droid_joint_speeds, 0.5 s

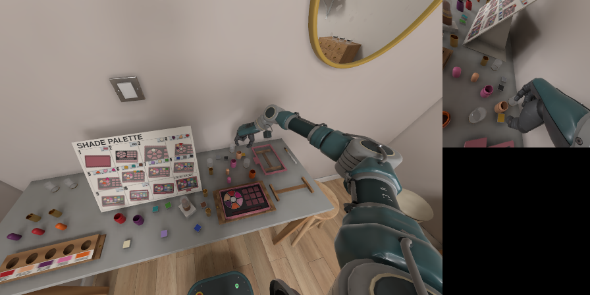R joints 71 52 -79 69 112 -56 -57, 627 -244 95, 3 2 -100, 46 89 3, 23, tips 15 20 125, 15 72 126, 6 43 74, -10 40 66, -21 39 60. Torso joints 707. Base. Camera 133 -22 629, 68 -15 -72, -22 -98 0

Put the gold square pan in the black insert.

[0.14, 0.17, -0.41, 0.49, -1.10, 0.58, 2.12, 0.81, 0.000, 0.008, 0.000, -0.002, -0.003, 0.000, 0.000, -0.001, 0.003, -0.002, 0.000, 0.001, -0.001, 0.000, -0.003, -0.002, 0.000, 0.000, 0.000]
